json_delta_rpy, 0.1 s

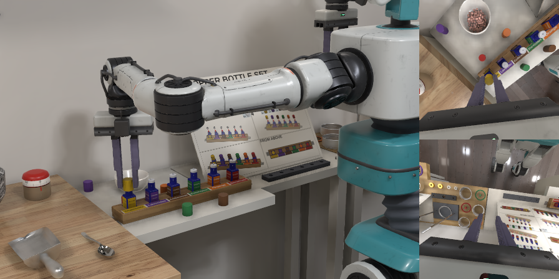R 450 -190 262, 0 0 -100, 0 100 0, 38. L 386 522 77, -1 0 -100, -53 -85 1, 23. Base. Camera -768 1040 554, 80 -52 -29, -55 -84 -2

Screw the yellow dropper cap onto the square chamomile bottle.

{"left": {"position": {"x": 0.0, "y": 0.1, "z": -0.4}, "grip": 0.00}}
